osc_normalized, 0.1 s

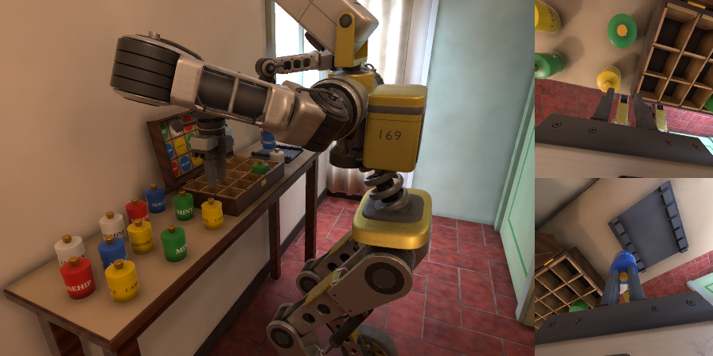R 384 -271 132, -1 -1 -100, -31 -95 1, 15. L 318 171 114, 0 -1 -100, -1 -100 1, 34. Base. Camera -134 808 436, 41 -83 -39, -90 -43 -3

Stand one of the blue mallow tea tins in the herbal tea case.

[0.033, 0.137, 0.013, -0.003, 0.002, 0.013, 1.00, -0.003, 0.046, -0.036, 0.000, 0.000, 0.000, 0.38, 0.000, 0.000, 0.000]
